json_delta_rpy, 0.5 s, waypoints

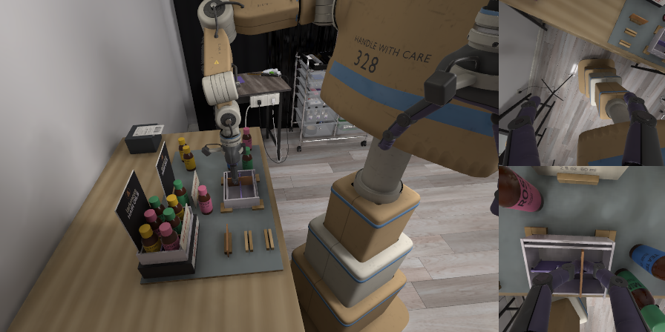R 344 -259 56, -2 -1 -100, -39 -92 2, 0, tips 0 -7 145, 0 7 146. L 242 192 376, 0 0 -100, 0 -100 0, 126, tips 0 75 146, 0 -74 147. Base. Camera 564 300 591, -34 -70 -63, -88 47 -4

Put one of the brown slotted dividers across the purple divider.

{"right": {"position": {"x": 0.0, "y": -0.2, "z": -11.1}, "rotation": {"roll": 0.0, "pitch": -0.1, "yaw": 0.0}, "thumb": {"thumb_x": 0.0, "thumb_y": 11.2, "thumb_z": -5.2}, "index": {"index_x": 0.0, "index_y": -18.2, "index_z": -9.2}}, "left": {"position": {"x": 0.1, "y": 0.1, "z": -0.1}}}
